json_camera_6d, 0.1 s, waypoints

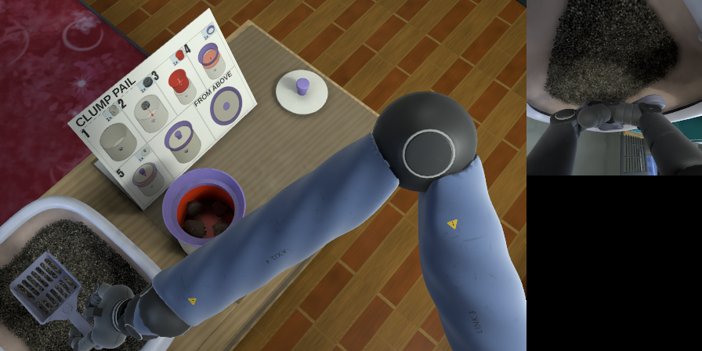R -355 286 993, -64 22 74, -12 92 -38, 0, tips 0 -3 165, 15 -26 118, -15 32 178. Base. Camera 1173, 0 -40 -92
{"arm": {"position": [-0.355, 0.286, 0.993], "rotation": [0.760, 0.329, 0.560, -0.119, 0.918, -0.378], "gripper": 0.000, "thumb": [0.000, -0.003, 0.165], "index": [0.015, -0.026, 0.118], "middle": [-0.015, 0.032, 0.178]}, "base": [0.000, 0.000, 0.000]}

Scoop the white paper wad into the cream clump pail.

{"arm": {"position": [-0.350, 0.282, 0.994], "rotation": [0.767, 0.329, 0.550, -0.117, 0.916, -0.384], "gripper": 0.000, "thumb": [0.000, 0.003, 0.162], "index": [0.015, -0.026, 0.118], "middle": [-0.015, 0.015, 0.173]}, "base": [0.000, -0.001, 0.000]}
